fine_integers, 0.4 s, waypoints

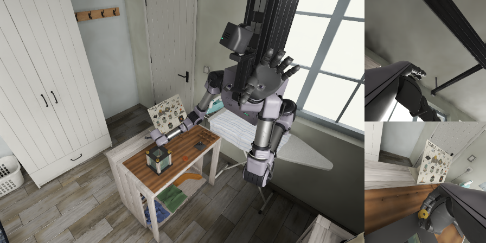R 336 -512 174, -1 0 -100, -68 -74 1, 16, tips 12 29 124, 22 61 126, 5 60 126, -12 43 55, -28 40 51. L 512 331 1127, 86 44 25, 36 -18 -92, 96, tips 15 12 123, 26 -105 124, 5 -106 125, -16 -106 122, -40 -102 103. Base. Camera 897 563 1322, -47 -64 -61, -80 60 0
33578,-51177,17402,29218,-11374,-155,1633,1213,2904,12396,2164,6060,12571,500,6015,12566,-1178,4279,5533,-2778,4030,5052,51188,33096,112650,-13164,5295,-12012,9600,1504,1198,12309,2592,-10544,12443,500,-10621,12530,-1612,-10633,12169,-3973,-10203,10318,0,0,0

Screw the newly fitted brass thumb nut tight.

33719,-51197,17482,29332,-11103,-132,1874,1213,2804,12396,2164,6160,12571,500,6115,12566,-1156,4200,5587,-2739,3961,5123,51202,33093,112675,-13164,5289,-12017,9600,1500,1195,12309,2592,-10540,12445,500,-10617,12531,-1611,-10632,12169,-3972,-10201,10319,7,-33,2
